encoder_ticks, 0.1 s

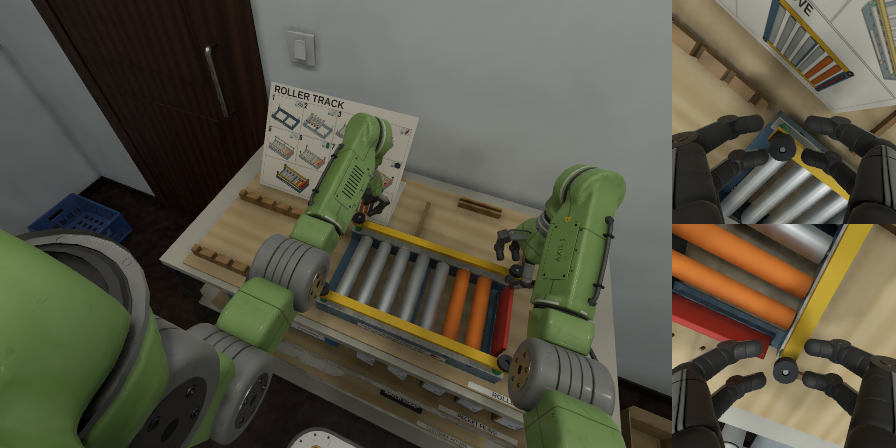R joints -1 28 24 61 120 154 90, 601 -172 991, -4 8 -100, 89 46 0, 37, tips 19 -26 131, 18 27 131, -18 26 131, -18 -26 130. L joints -1 17 54 33 133 125 -93, 623 201 984, 6 5 -100, 64 -77 0, 37, tips 19 26 131, 18 -27 131, -18 -23 129, -18 26 130. Torso joints 795. Base. Head 24 52. Camera 104 30 1635, 56 25 -79, 41 -91 0
2041,2363,2326,2740,3409,3803,3072,37,19,-26,131,18,27,131,-18,26,131,-18,-26,130,2038,2239,2662,2424,3567,3465,987,37,19,26,131,18,-27,131,-18,-23,129,-18,26,130,795,0,0,2048,2322,2639

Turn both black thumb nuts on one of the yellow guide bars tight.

2039,2328,2422,2655,3389,3800,2719,37,19,-26,131,18,27,131,-18,26,131,-18,-26,131,2036,2249,2630,2458,3511,3525,1281,37,18,26,131,18,-27,131,-18,-26,130,-18,26,130,795,0,0,2048,2322,2639
